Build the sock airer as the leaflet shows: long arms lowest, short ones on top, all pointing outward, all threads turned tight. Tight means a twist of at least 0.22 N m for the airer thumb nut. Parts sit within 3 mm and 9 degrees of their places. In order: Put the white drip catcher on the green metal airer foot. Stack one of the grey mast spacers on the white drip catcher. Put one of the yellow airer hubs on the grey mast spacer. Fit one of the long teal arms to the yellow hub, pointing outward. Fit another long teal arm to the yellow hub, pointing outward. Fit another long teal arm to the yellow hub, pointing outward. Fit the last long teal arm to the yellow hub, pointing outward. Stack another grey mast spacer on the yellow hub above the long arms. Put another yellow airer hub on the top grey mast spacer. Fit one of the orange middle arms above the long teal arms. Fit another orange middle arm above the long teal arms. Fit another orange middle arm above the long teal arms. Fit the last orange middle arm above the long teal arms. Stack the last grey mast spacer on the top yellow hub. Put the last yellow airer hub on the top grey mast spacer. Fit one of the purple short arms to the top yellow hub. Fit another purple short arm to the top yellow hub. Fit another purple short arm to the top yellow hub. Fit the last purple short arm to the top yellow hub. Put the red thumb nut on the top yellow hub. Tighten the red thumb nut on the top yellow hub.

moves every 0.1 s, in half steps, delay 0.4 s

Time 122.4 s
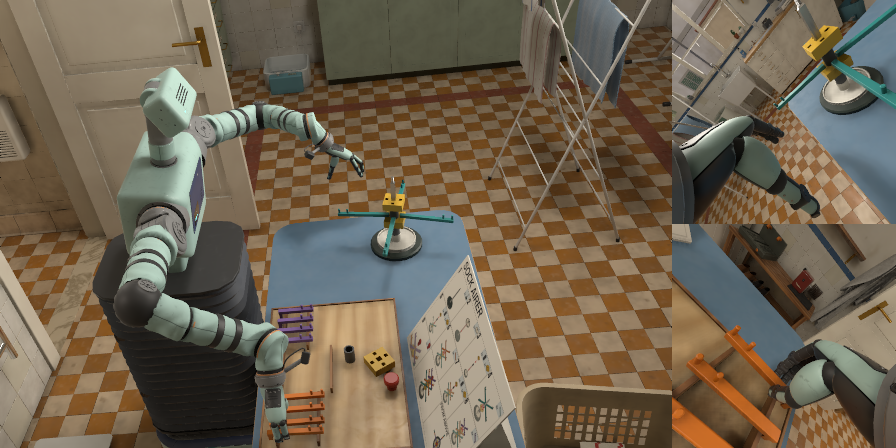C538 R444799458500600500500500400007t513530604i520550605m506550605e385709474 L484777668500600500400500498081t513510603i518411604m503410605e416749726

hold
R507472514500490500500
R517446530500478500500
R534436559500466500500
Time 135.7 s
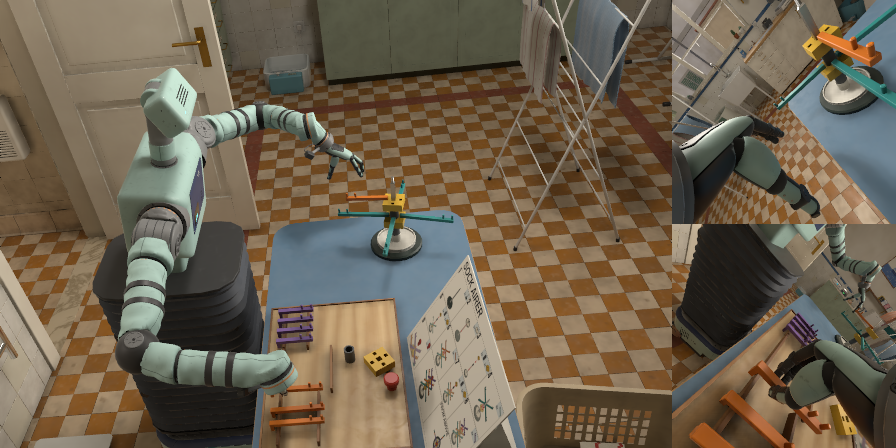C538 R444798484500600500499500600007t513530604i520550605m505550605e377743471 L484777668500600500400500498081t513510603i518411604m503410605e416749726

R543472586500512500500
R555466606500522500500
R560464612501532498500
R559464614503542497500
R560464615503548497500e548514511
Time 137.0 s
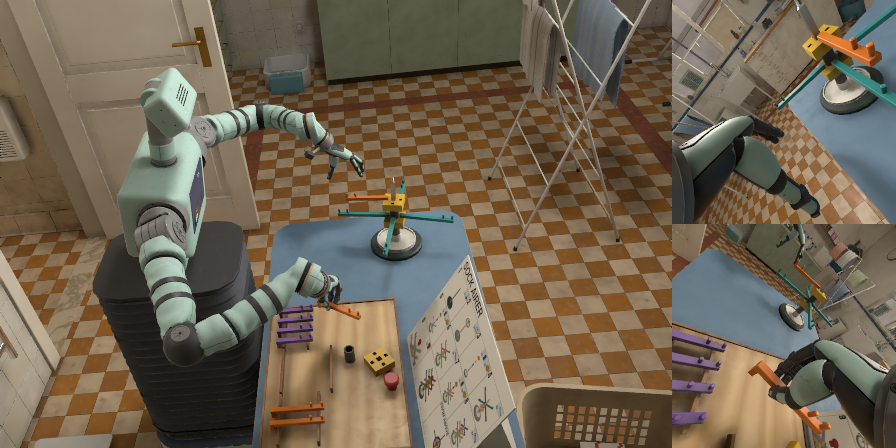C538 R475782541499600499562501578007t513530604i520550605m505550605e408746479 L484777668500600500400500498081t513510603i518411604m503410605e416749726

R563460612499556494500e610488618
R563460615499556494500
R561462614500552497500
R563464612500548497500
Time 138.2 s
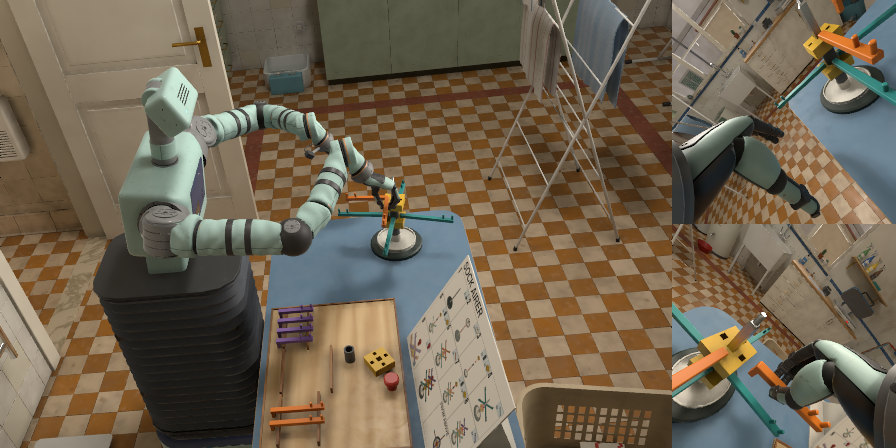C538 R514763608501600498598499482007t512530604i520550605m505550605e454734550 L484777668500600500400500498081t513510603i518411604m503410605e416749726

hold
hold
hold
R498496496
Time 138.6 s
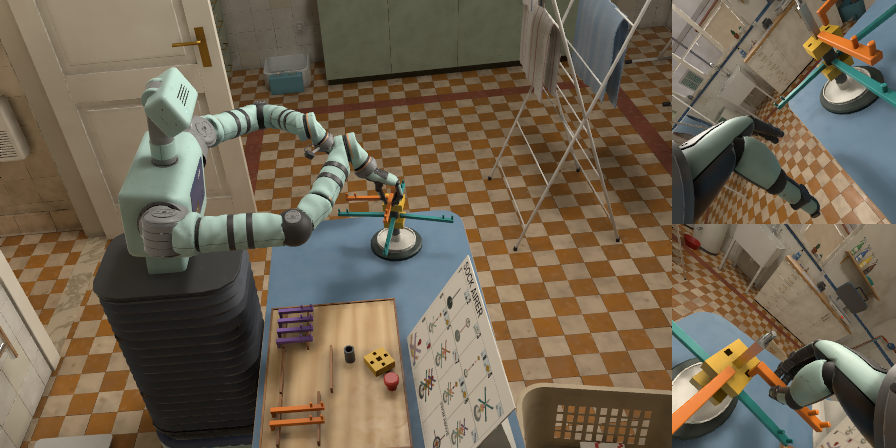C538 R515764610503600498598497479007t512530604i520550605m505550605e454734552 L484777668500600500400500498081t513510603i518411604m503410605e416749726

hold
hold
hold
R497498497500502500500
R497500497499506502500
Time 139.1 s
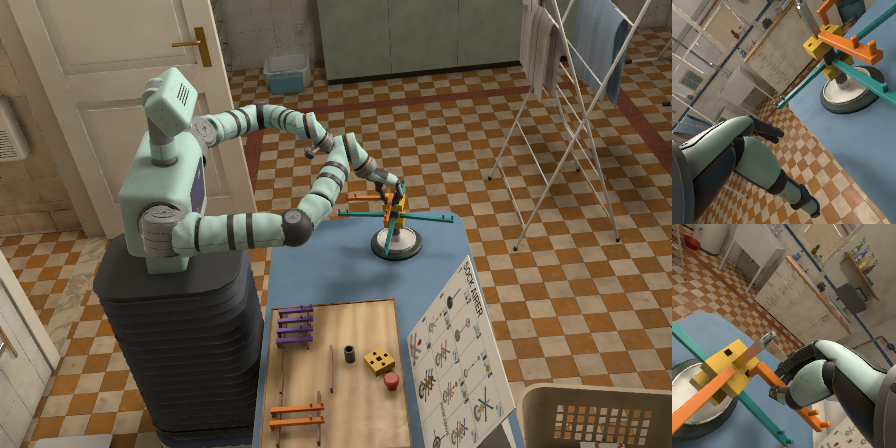C538 R515764610503600498598497479007t512530604i520550605m505550605e454734551 L484777668500600500400500498081t513510603i518411604m503410605e416749726

R498502499497506500500
R498504499
R497506497
R497508497
R497506497
hold
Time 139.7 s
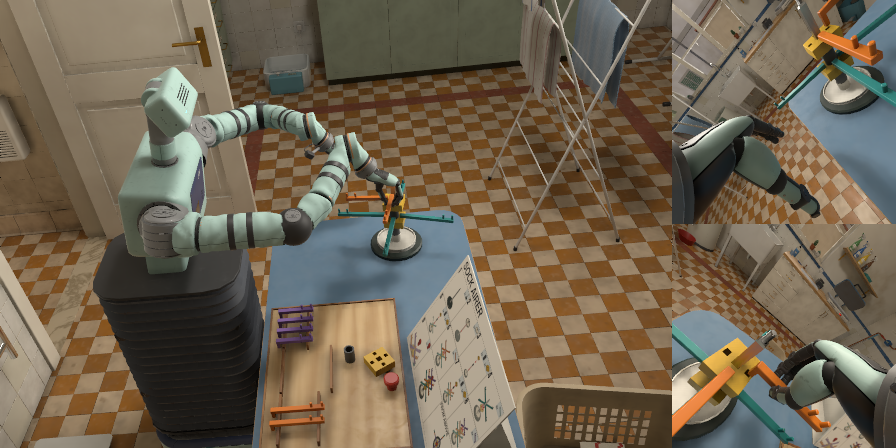C538 R515765610502600497597497476007t512530604i520550605m505550605e454734553 L484777668500600500400500498081t513510603i518411604m503410605e416749726

hold
hold
R497500497
R498504499499500502500
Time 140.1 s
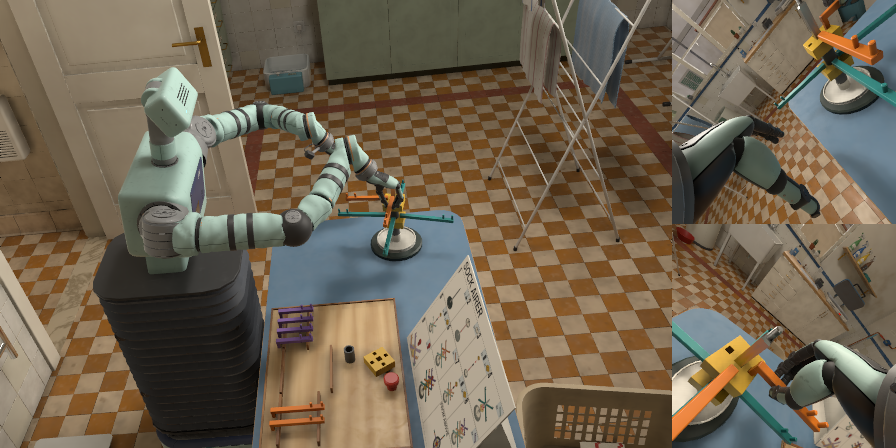C538 R515767610502600497597497476007t512530604i520550605m505550605e454735553 L484777668500600500400500498081t513510603i518411604m503410605e416749726

R498506499497500503500
R496506499496500502500
R496508499496500502500
R498508499
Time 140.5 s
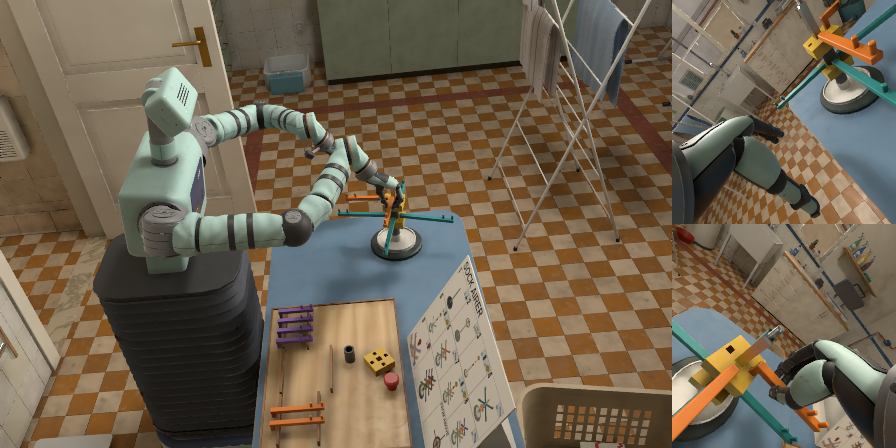C538 R515767610502600496597497476007t512530604i520550605m505550605e454735553 L484777668500600500400500498081t513510603i518411604m503410605e416749726

R498504499499500502500
hold
hold
R497498497t501511496i499494498m500494498
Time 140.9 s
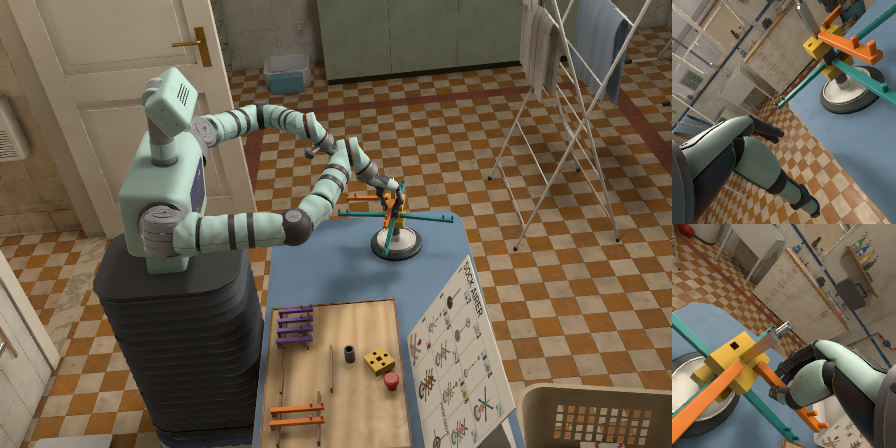C538 R516770611500600494597498476007t512530604i520550605m505550605e454736555 L484777668500600500400500498081t513510603i518411604m503410605e416749726

Rt500504499i500498499m500498499
Rt500499500i500501500m500501500
R497498497t500499500
Rt500498500i500502500m500502500
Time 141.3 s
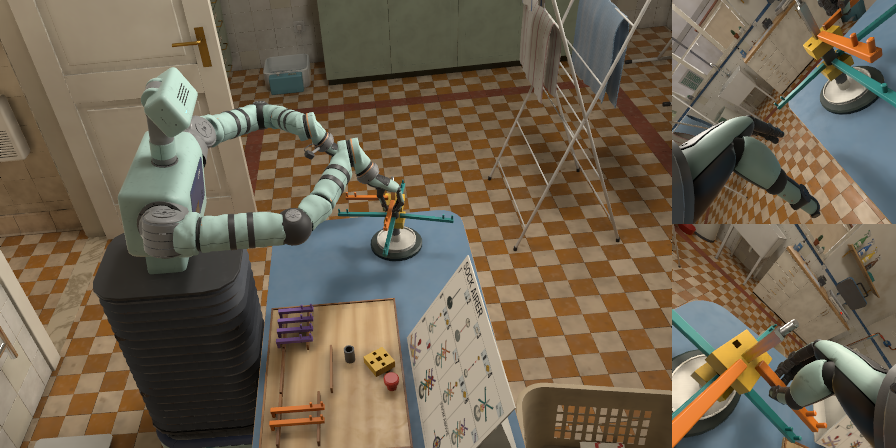C538 R516770611500600493597499476007t512530604i520550605m505550605e454736555 L484777668500600500400500498081t513510603i518411604m503410605e416749726

Rt500498500i500503500m500502500
Rt500497500i500504500m500504500
Rt500497500i500503500m500503500
R497486497t501497500
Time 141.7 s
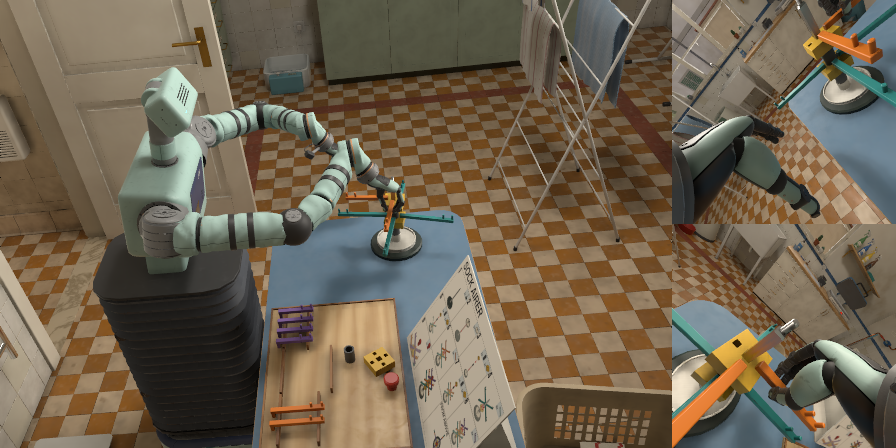C538 R516770611500600493597499476011t511528604i520551605m505551605e454736555 L484777668500600500400500498081t513510603i518411604m503410605e416749726

R497474497
R495462496500498500500
R494454492500494500500t501499500
R485450474501488498500
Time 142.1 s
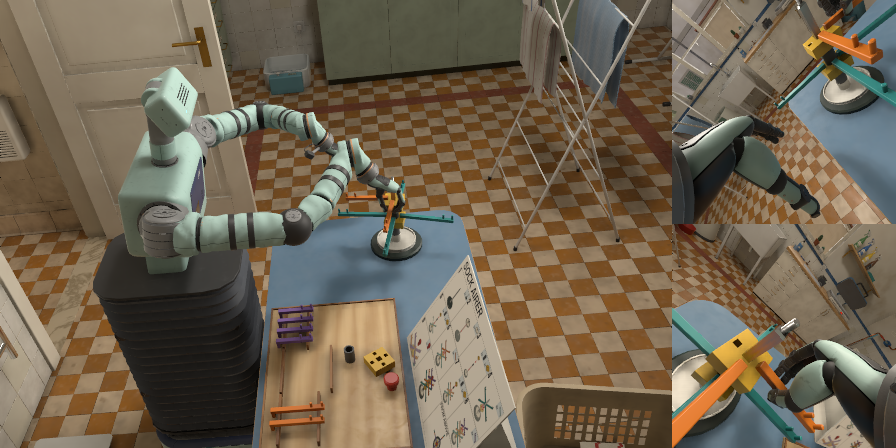C538 R515770611500600493597499476017t511525604i520555605m505555605e454736555 L484777668500600500400500498081t513510603i518411604m503410605e416749726

R473454451501480498500
R460470423502470501500
R450486398502462501500
R441500386502456501500
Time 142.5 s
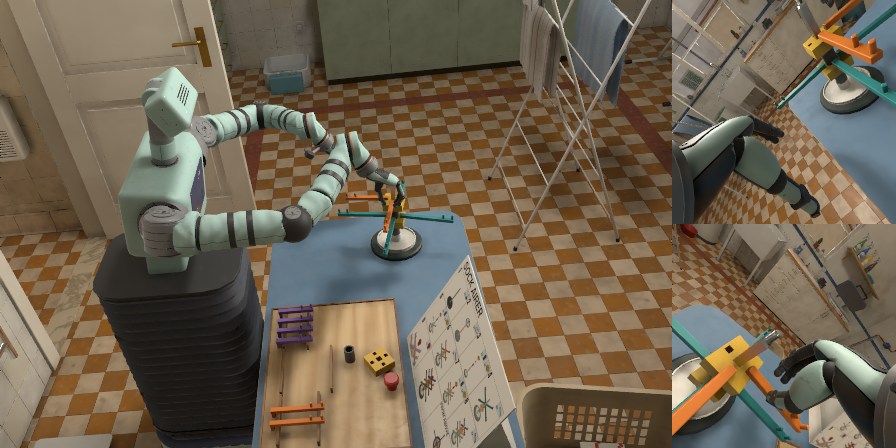C538 R515762610500600493598499480019t512524604i520555605m505555605e454732551 L484777668500600500400500498081t513510603i518411604m503410605e416749726

R438510383500452503500
R437518382500448503500
R437524382502444504500
R438528383502442504500
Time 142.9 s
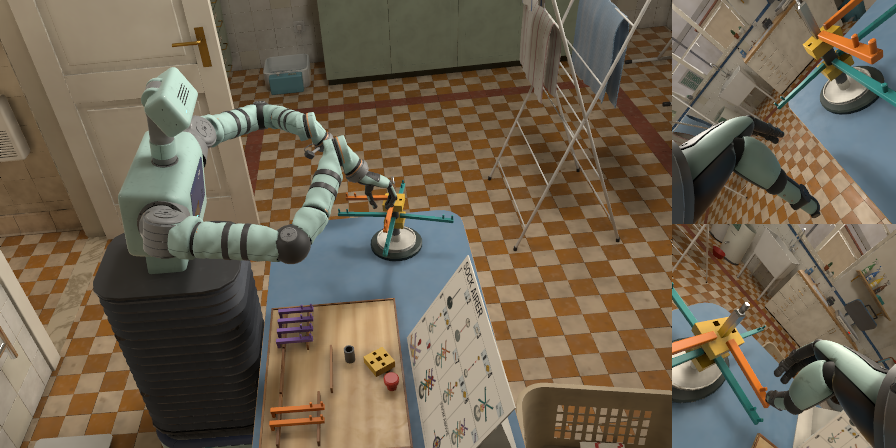C538 R506757592503600495600497504019t513523604i520555605m505555605e450737524 L484777668500600500400500498081t513510603i518411604m503410605e416749726

R438532383500442503500e395532404
R439534386500442503500e393528422
R440536388499442504500e398516435
R440536388499442504500e406512450
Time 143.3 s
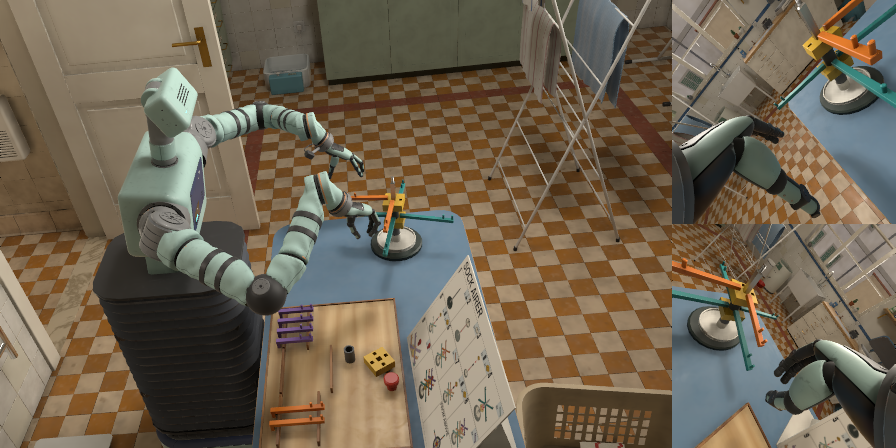C538 R491763564503600497588498548019t513523604i520555605m505555605e431744495 L484777668500600500400500498081t513510603i518411604m503410605e416749726

R440538388502444504500e416512464
R439540389502446504500e425508474
R439540389499448504500e440504481
R439542389497450503500
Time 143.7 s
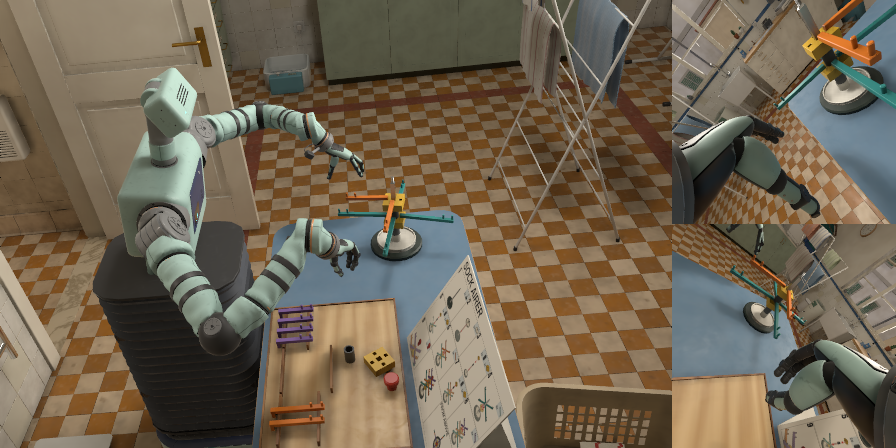C538 R479771539503600499559499581019t513523604i520555605m505555605e408749480 L484777668500600500400500498081t513510603i518411604m503410605e416749726

R440544390497452503500
R439544392497458503500
R439546392497466503500
R439548392497480503500
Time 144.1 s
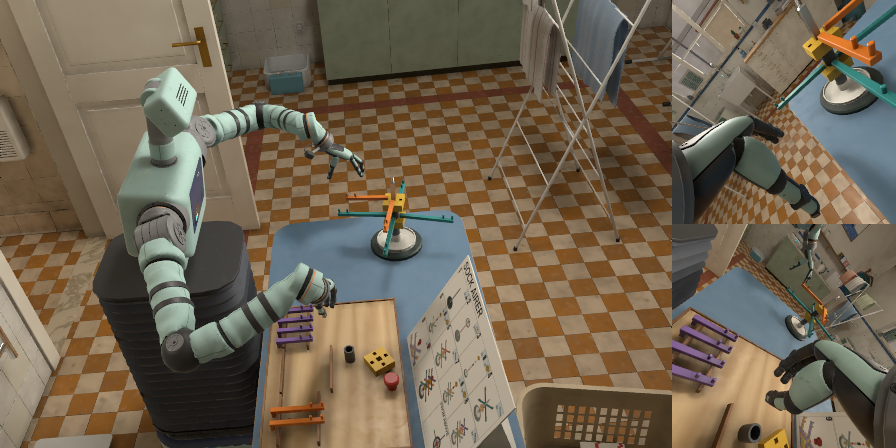C538 R467779518502600500528499596019t513523604i520555605m505555605e393751475 L484777668500600500400500498081t513510603i518411604m503410605e416749726

R440546398
R448540415
R460532435e485514503
R475524458
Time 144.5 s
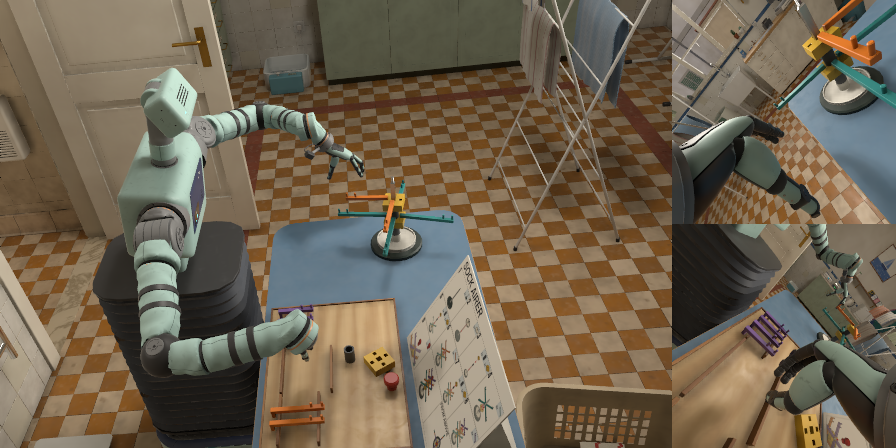C538 R455789494501600501500499600019t513523604i520555605m505555605e384750473 L484777668500600500400500498081t513510603i518411604m503410605e416749726

R485516477
R491506489
hold
hold
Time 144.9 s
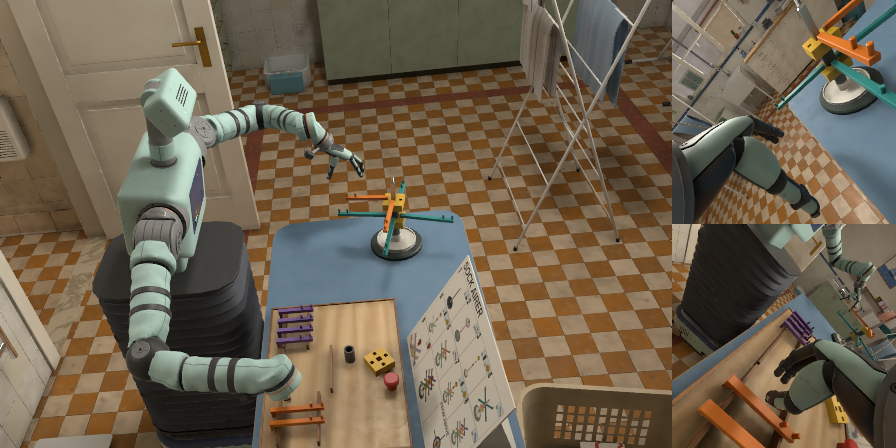C538 R445797477501600501499499600019t513523604i520555605m505555605e379752473 L484777668500600500400500498081t513510603i518411604m503410605e416749726

hold
hold
R497498503
R499498504
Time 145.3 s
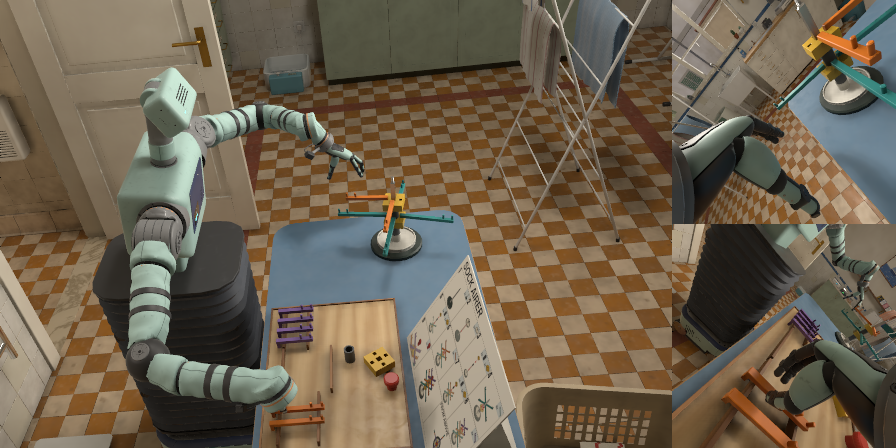C538 R444799475500600500499500600019t513523604i520555605m505555605e379752473 L484777668500600500400500498081t513510603i518411604m503410605e416749726

hold
R497496503
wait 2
R499514502
R499530502t500502500i500499500m500497500
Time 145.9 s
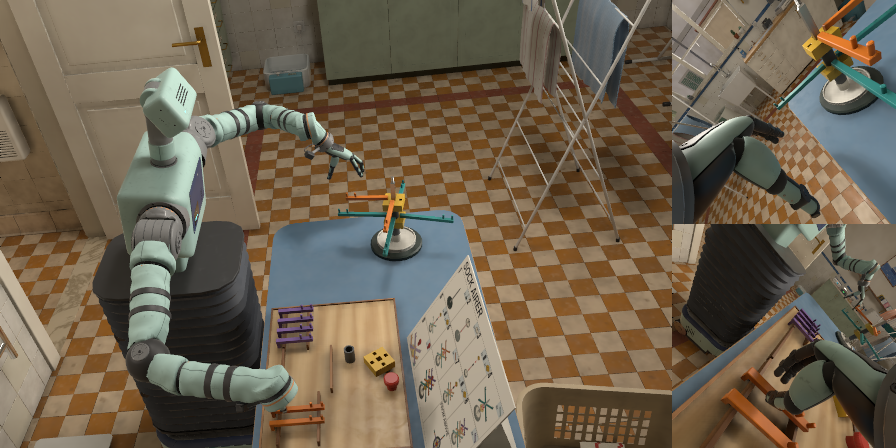C538 R444799475500600500499500600019t513523604i520555605m505555605e378752473 L484777668500600500400500498081t513510603i518411604m503410605e416749726

R499526502t500505500i500497500m500495500
R499514502
Rt500504500i500497500m500495500
Rt500504500i500497500m500496500
Rt500499500i500497500m500499500
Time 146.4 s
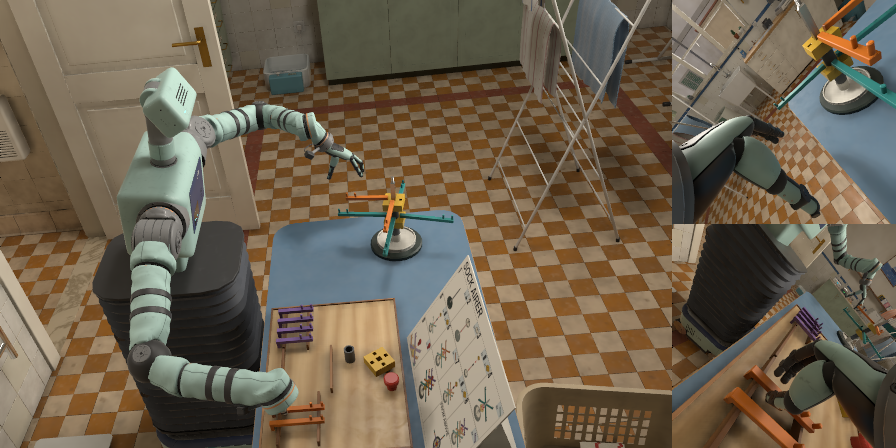C538 R444804475500600500499500600018t513524604i520555605m505554605e379756474 L484777668500600500400500498081t513510603i518411604m503410605e416749726

Ri500496501
Rt500502499i500501500m500498499
Rt500509498i500499499m500495498
R499486502t501516496i499497498m500493497
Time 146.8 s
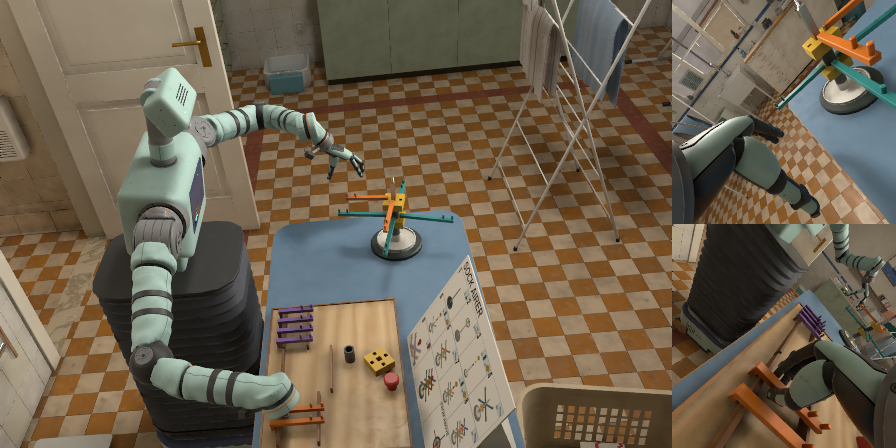C538 R444805475500600500499500600010t513528605i520551605m505550606e379756475 L484777668500600500400500498081t513510603i518411604m503410605e416749726

R497474503t501517494i499493497m499492496
R496460502
R497450500m499491496
R497440500
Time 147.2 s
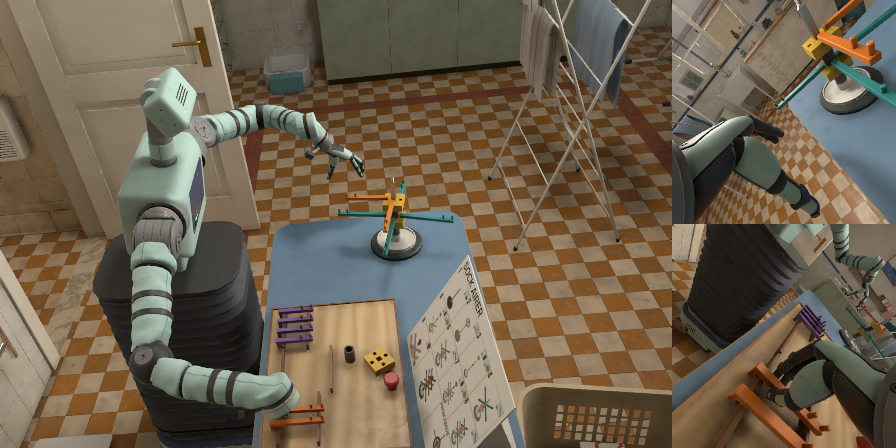C538 R444805475500600500499500600009t513528604i520550605m506549605e379756474 L484777668500600500400500498081t513510603i518411604m503410605e416749726

R497432500t501515495
R499430502
R497430503
R497440503
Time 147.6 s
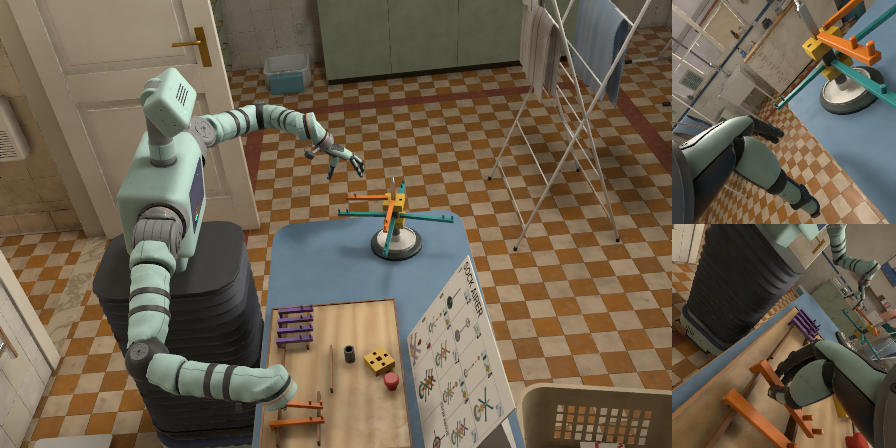C538 R444794475500600499499501600007t513530604i520550605m505549605e378749472 L484777668500600500400500498081t513510603i518411604m503410605e416749726

R499456502
R499476502
hold
hold
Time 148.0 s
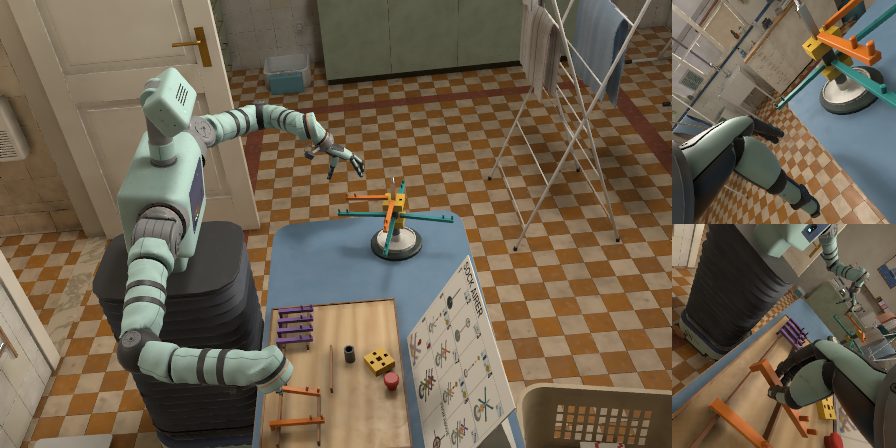C538 R444782475500600499499501600007t513530604i520550605m505549605e377739471 L484777668500600500400500498081t513510603i518411604m503410605e416749726

hold
hold
R481496520
R464496537
R449496549
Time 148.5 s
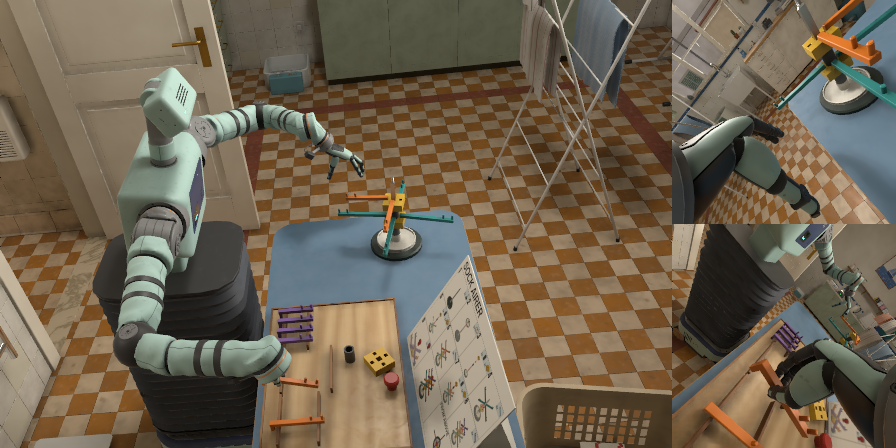C538 R444778475500600500499500600007t513530604i520550605m505549605e378737470 L484777668500600500400500498081t513510603i518411604m503410605e416749726

R444496555
R457496542
R475496524
R489496509
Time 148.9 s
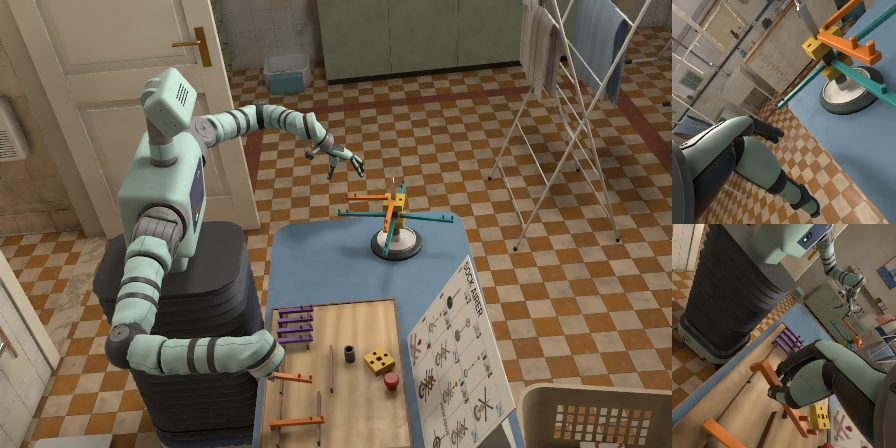C538 R438778482501600499499501600007t513530604i520550605m505549605e370738470 L484777668500600500400500498081t513510603i518411604m503410605e416749726

hold
hold
hold
B500500501
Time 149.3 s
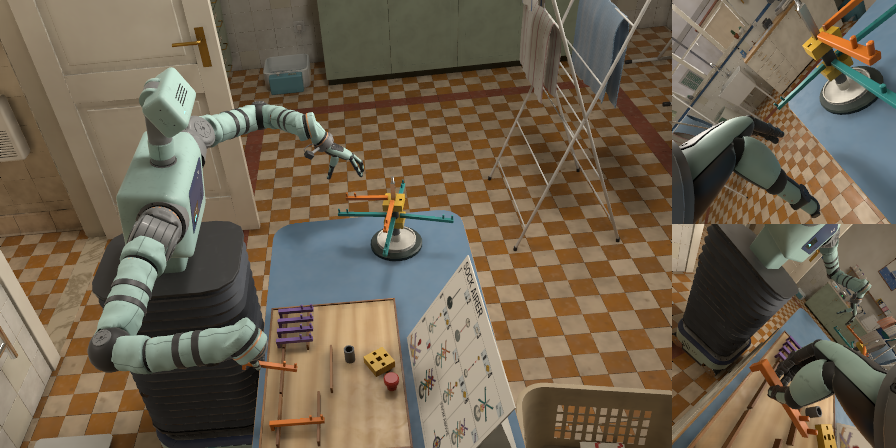C538 R432778488501600499499501600007t513530604i520550605m505549605e363740471 L484777668500600500400500498081t513510603i518411604m503410605e416749726

B498505510
B496514527
B493522544
B490527555
B489530559
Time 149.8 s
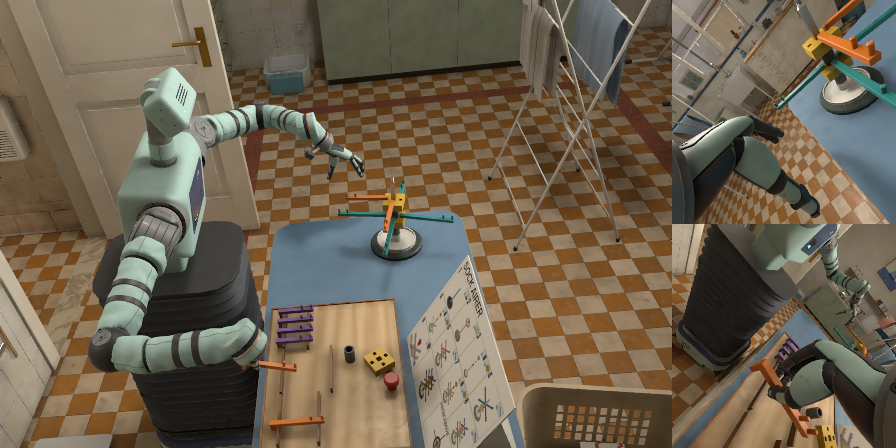C538 R432778488500600500499500600007t513530604i520550605m505549605e364740472 L484777668500600500400500498081t513510603i518411604m503410605e414749727

Rt500515494i499494498 B490529557
R498500496 B492523547
B495515531
B498507515
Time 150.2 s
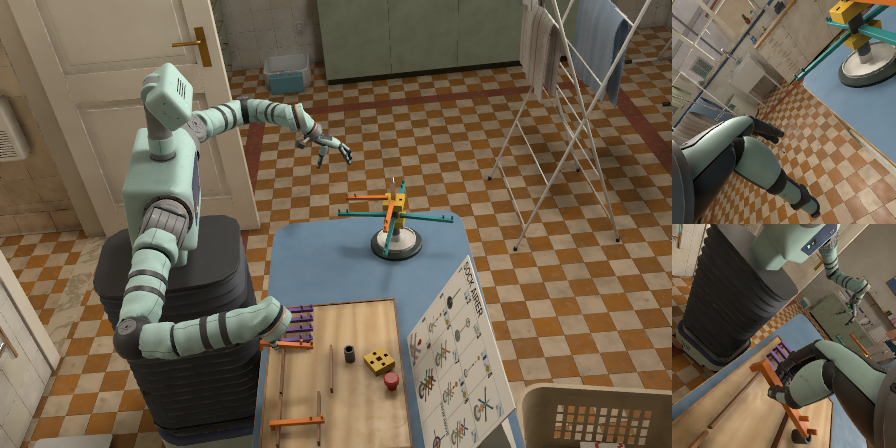C538 R444777510500600500485500599007t513530604i520550605m505549605e380740485 L470777696500600500401500484081t513510603i518411604m503410605e390749746

B500507514
B500515528
B499524544
B498529554
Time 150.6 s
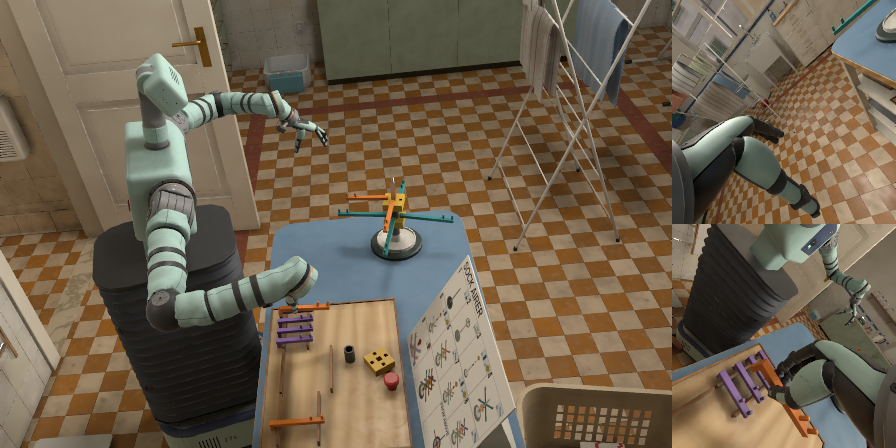C538 R451777530500600499473501596007t513530604i520550605m505549605e390740495 L454777718500600500404500472081t513510603i518411604m503410605e374749755

B498532559
B498531556
B498525546
B499516531
